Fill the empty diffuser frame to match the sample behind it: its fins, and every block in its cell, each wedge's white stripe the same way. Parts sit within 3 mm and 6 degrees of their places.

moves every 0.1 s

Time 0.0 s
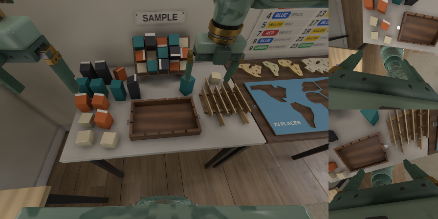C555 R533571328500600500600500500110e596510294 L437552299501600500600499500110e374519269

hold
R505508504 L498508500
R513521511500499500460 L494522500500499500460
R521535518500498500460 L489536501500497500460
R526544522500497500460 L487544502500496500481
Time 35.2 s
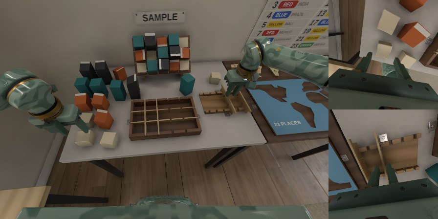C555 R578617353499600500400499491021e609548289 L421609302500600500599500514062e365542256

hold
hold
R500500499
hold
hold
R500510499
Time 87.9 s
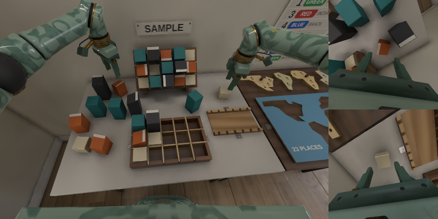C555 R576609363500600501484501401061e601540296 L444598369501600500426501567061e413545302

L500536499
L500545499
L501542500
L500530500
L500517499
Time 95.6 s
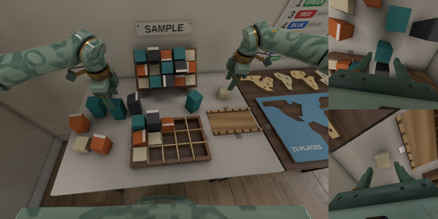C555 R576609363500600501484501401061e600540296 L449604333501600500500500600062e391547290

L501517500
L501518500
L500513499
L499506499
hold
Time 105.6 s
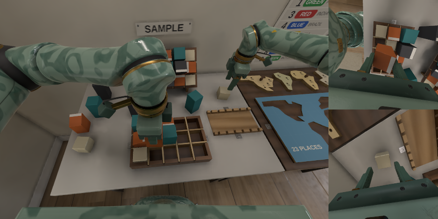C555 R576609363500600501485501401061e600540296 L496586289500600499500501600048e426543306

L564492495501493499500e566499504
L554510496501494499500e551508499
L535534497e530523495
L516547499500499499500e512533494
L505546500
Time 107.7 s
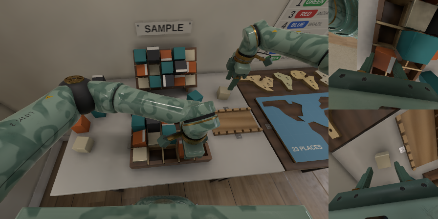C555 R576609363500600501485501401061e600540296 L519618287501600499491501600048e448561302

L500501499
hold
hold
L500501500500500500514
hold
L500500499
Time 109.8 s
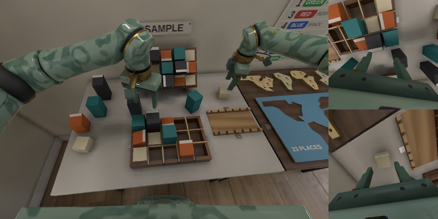C555 R576609363500600501485501401061e600540296 L482594323502600499404502529062e413552301

L463507535501467501500e480500492
L469506528501472500500
L480504518501482500500
L491504508500492500500
L498503502
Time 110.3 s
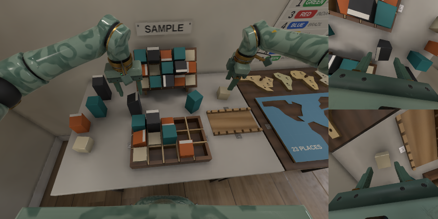C555 R576609363500600501484501401061e600540296 L468597336502600499401502487062e406552298

hold
hold
hold
L500516499
L501531499
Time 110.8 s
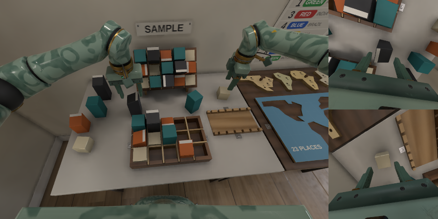C555 R576609363500600501484501401061e600540296 L468602336502600499401502487062e406554298

L500529499e501512498
L500517500501500501500e499503499
L500507500e499500500
hold
hold
hold
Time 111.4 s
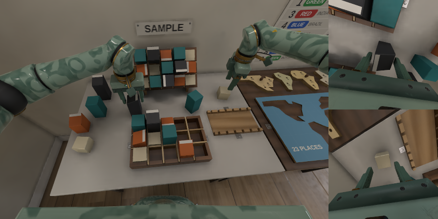C555 R576609363500600501485501401061e601540296 L468609336501600500401501487062e406557297

L500499499500500500460
L500499499500500500460
L500499499500500500460
L500499500500500500490
L500491500500500500490
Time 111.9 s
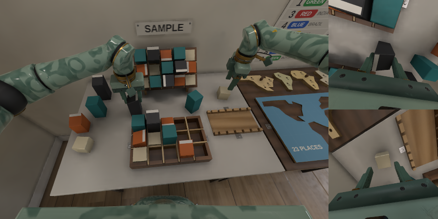C555 R576609363500600501484501401061e601540296 L468608336501600500401501487048e406557297

L500475499500500500490
L500458499
L500446500
L503442497500503500500
L509443493500509500500
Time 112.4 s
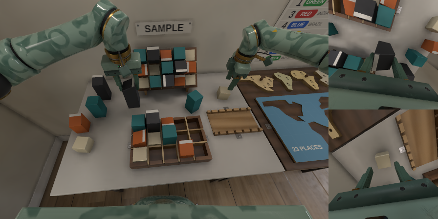C555 R576609363500600501484501401061e601540296 L469587336501600500401501489048e406543299

L521452485500519500500
L534466476500530500500
L542479471500538500500
L544487469499541500500e530489509
L545491468499541500500
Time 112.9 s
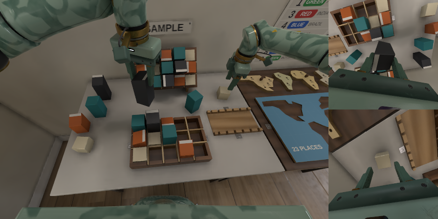C555 R576609363500600501484501401061e600540296 L486570323500600500410500544048e417531304

L545492469500541499500
L545494469500541499500
L545496468500541500500
L544503469500539500500
L542514471500538499500e539506501
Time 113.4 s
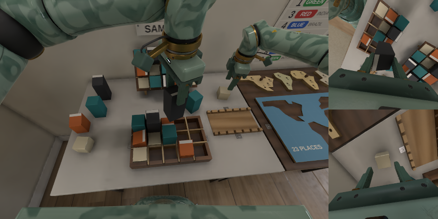C555 R576609363500600501484501401061e600540296 L510569306500600500465500594048e438525306

L532530478499529499500e529519501
L516547489499515499500e514531502
L504552497e502535502
L499545500e499531500
L499530500
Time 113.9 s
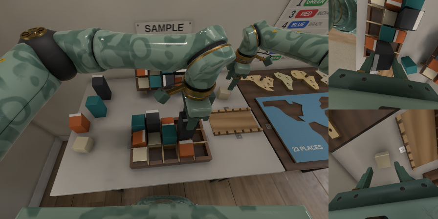C555 R576609363500600501485501401061e601540296 L519590300501600499492501600048e445539306

L500516499
L500506499
hold
hold
hold
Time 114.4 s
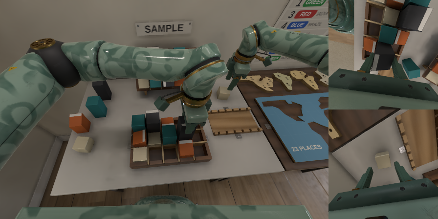C555 R576610363500600501484501401061e600540296 L519595301501600499491501600048e445542307

L499504500500500501500
L499509500
L499512499
L499513499
L500517499
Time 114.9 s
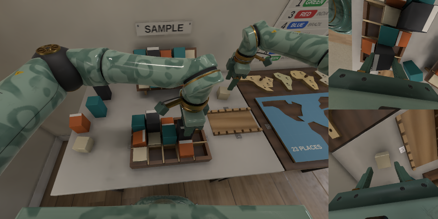C555 R576610363500600501485501401061e600540296 L518600301500600499491501600048e445545306

L500520500
L500516500
L500510499
L500505499
hold
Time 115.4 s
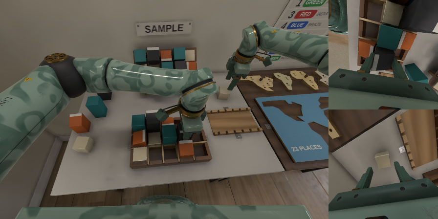C555 R576609363500600501484501401061e600540296 L518607301500600499491501600048e445549306

hold
hold
L500501500500500500513
hold
hold
hold
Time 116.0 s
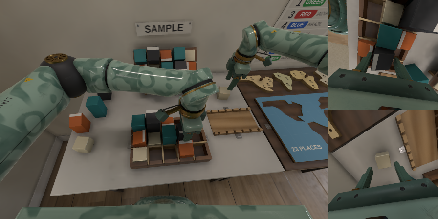C555 R576610363500600501485501401061e600540296 L518608301500600499491501600061e445549306

R500505499 L499490499
R500516499 L499473499
R499520499500499500500 L494460503
R499513500 L484453510e485472503
R499504500 L470462519
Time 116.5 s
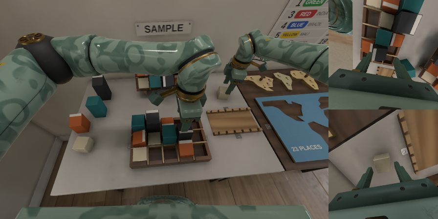C555 R576616363500600501485501401061e599544297 L513590304501600499491501600061e442540307

R499500500 L456480527500499500500
L448494533
L446502534
L446505534
L446505534500499501500
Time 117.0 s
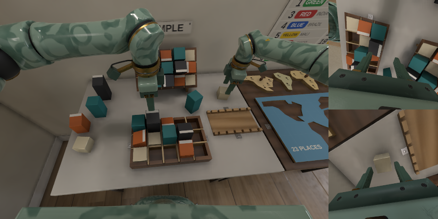C555 R576616363500600501485501401061e599544297 L486589322501600499490501600061e417535304

L446505535e463501487
L446506534e467503487
L446506534
L446505534
L446505534501499500500
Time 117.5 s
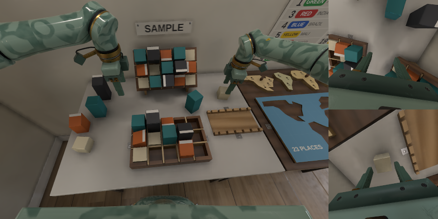C555 R576616363500600501485501401061e599543297 L457592341501600499489501599061e400535297

L446505534
L447505535
L446505535500499501500
L451505531
L460504526
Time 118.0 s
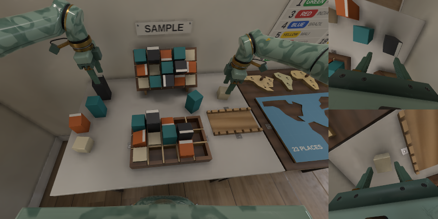C555 R576616363500600501485501401061e599543296 L430595359502600499488501599061e396535294

L474502517
L489500508501500500500
hold
hold
hold
hold
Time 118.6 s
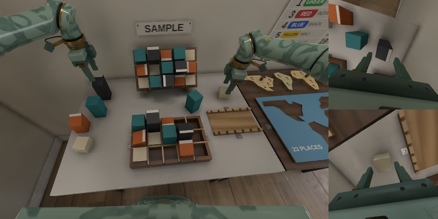C555 R576616363500600501485501401061e599543297 L425595362502600500488500599061e397536295

L501500499
hold
hold
L501499500
hold
hold
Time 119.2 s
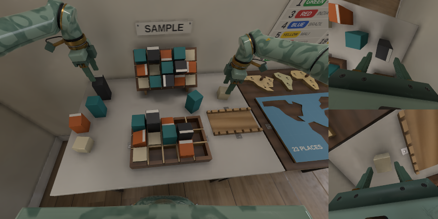C555 R576616363500600501485501401061e599543297 L426596362502600500488500599061e397536295

R500506500500501500500
R500512500
R499514500
R500511499
R500506499
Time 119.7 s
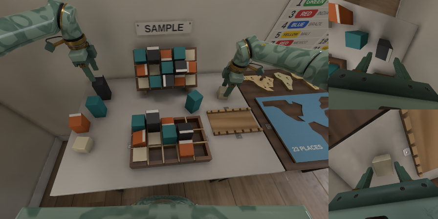C555 R575621363500600501484501401061e598546297 L426596362502600500488500599061e397536295

hold
hold
hold
R500499499500500500460
R500499499500500500460
R500499500500500500460
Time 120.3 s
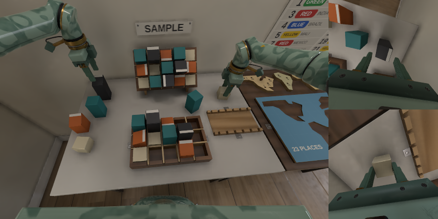C555 R575622363500600501484501401048e598547297 L426596362502600500488500599061e397536295

R500500500500500500490
R499492498500500500490
R496477495500499500490
R490465489500498500500
R482459480500497500500
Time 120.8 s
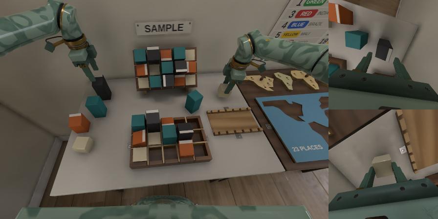C555 R573614361500600501486501401048e601542296 L426596362502600500488500599061e397536295

R475461472499496500500
R469465467499496500500
R466471464499495500500
R464475462499494500500
R464479461499494500500
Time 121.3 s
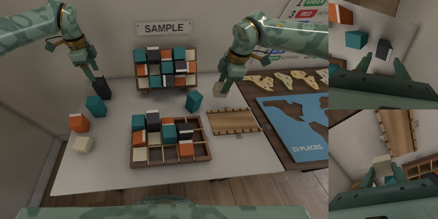C555 R557596344500600502495502400048e607532292 L426596362502600500488500599061e397536295

R463482460499495501500
R462488460499495501500
R461495459499494500500
R463508461499494500500
R468524466499495501500
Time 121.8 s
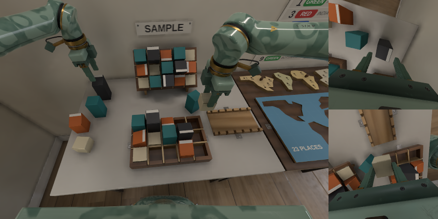C555 R537593323501600501505501400048e603530295 L426596362502600500488500599061e397536295

R477534476500496501500
R487535487
R495527494
R498515497
hold
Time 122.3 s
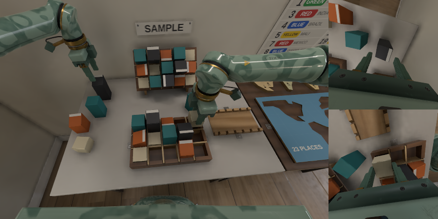C555 R531607317500600501508501400048e599539297 L426596362502600500488500599061e397536295

R500500499
hold
R500500500
hold
R500502500
R500506500
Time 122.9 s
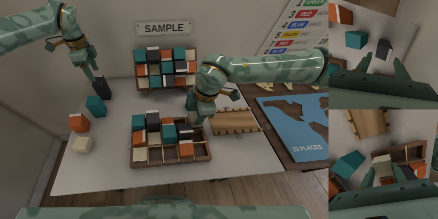C555 R531609317500600501508501400048e599539297 L426596362502600500488500599061e397536295

R500510500
R500512499
R500515499
R500519499
R500519500
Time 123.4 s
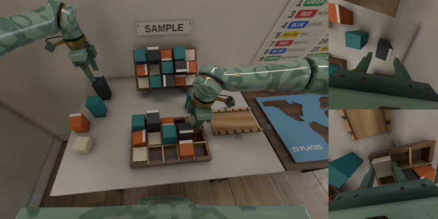C555 R530618317500600501508501400048e598544297 L426596362502600500488500599061e397536295

R500514500
R500508499
hold
hold
hold
R500500500500500501514
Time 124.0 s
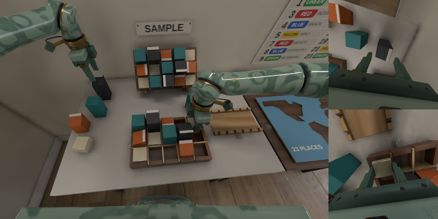C555 R530621317500600501508501400048e597546298 L426596362502600500488500599061e397536295

hold
R500499499500500500500
R500499499
R500490500
R500475500
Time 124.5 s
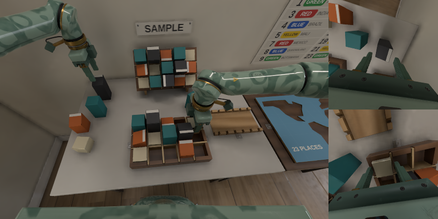C555 R530619317499600501508501400062e598545297 L426596362502600500488500599061e397536295

R501460507500496500500
R502452518500490500500
R504460533500482499500
R506479548499473499500
R506496552499471500500
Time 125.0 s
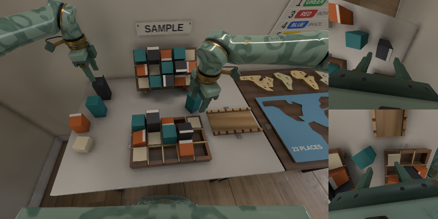C555 R532601330500600501534501406062e596532299 L426596362502600500488500599061e397536295

R505505545500476500500
R504507529501484500500
R502506513501492500500
R500504503 L500499499
hold
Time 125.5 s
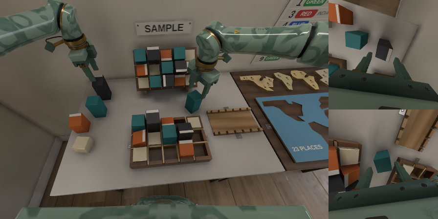C555 R534603344499600500557500418062e590533301 L426596362502600500488500599061e397536295

hold
hold
R500508499
R500516499
R500518499
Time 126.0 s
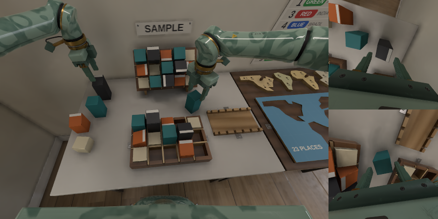C555 R533607344499600500556501417062e590535302 L425596362502600500488500599061e397536295

R500513499
R500507499
hold
hold
hold
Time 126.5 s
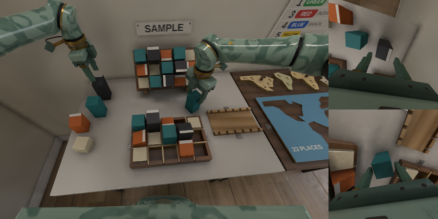C555 R533611344499600500557501418062e590537302 L425596362502600500488500599061e397536295

R500499500501500500460
R500499500501500500460
R500499499500500500460
R500499499500500500490
R499491498500499500490
R498476496500496500490
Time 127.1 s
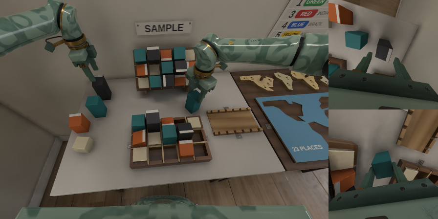C555 R533609343499600501557501418048e590536302 L425596362502600500488500599061e397536295

R493464488500488500500
R487459477500476500500
R482463468500467500500
R479472464499463499500
R478480463499461499500
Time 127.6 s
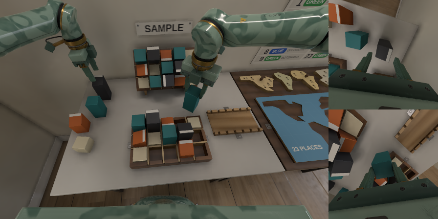C555 R526591331499600501587501451048e590524300 L425596362502600500488500599061e397536295

R477483462499460500500
R480489466499464500500
R484498473499471500500
R490504482499481500500
R496505491500492500500
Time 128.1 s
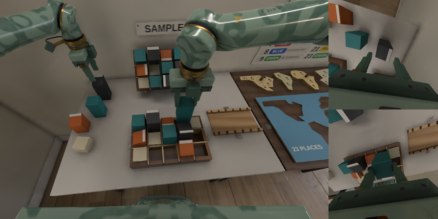C555 R517588316500600501600500507048e586519301 L426596362502600500488500599061e397536295

R499503497500498500500
hold
hold
hold
R500509500
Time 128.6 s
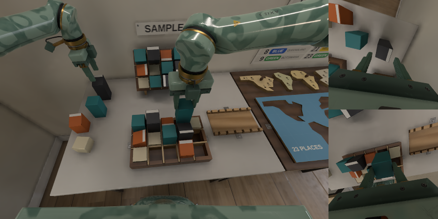C555 R516589315500600500600500509048e586520301 L426596362502600500488500599061e397536295

R499520500
R499524500
R500522499
R501518499
R500515499
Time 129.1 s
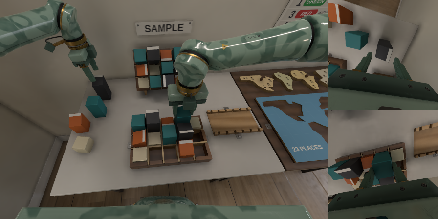C555 R516601316500600500600500509048e585526303 L425596362502600500488500599061e397536295

R500517500
R500520499
R500516499
R500510499
R500505500
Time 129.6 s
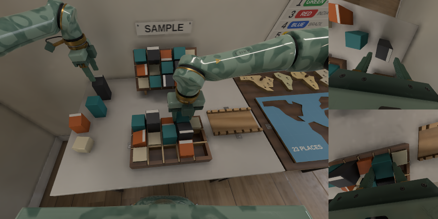C555 R516609316500600500600500509048e584531304 L425596362502600500488500599061e397536295

hold
hold
R500500499500500500514
hold
hold
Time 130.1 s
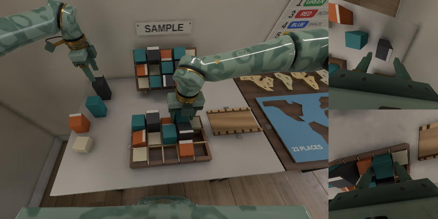C555 R516609316500600500600500509062e584532304 L425596362502600500488500599061e397536295

hold
R500497500
R502484500
R507470500500501500500
R525469500500504500500
R545477501500507500500
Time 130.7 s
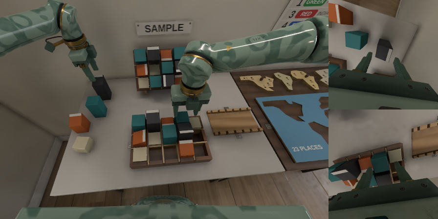C555 R521600316500600501600500506062e590526301 L426596362502600500488500599061e397536295

R557485502500508500500
R560490502500508500500
R560492502499509499500
R560493502499509499500
R561492502500509499500
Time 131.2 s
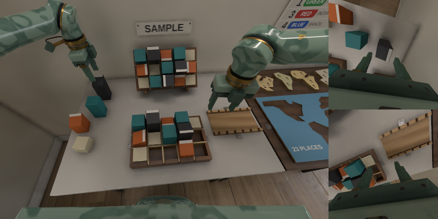C555 R552594317499600500600501491062e614523284 L425596362502600500488500599061e397536295

R561492502500509499500
R560493502500509499500
R559493502500508499500
R551494501500507499500
R540495501500506499500
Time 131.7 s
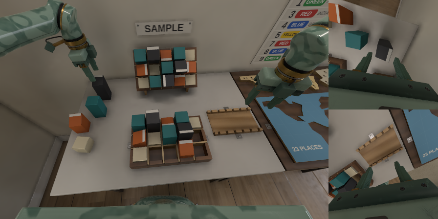C555 R582590318499600501597501476062e629525263 L425596362502600500488500599061e397536295

R522497501
R508499501
hold
hold
L500519500
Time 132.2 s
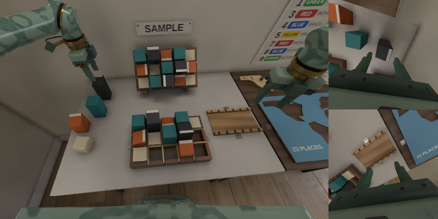C555 R588589319500600501596501473062e631526260 L425596362502600500488500599061e397536295

L499536500
L499534500
R500499499 L500519499
L501507499
hold
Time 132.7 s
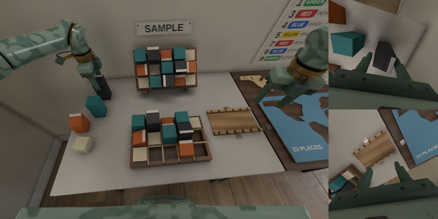C555 R588589318500600501596500473062e631526260 L425609363502600500488500599061e398542295

hold
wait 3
L499499499
hold
hold
hold
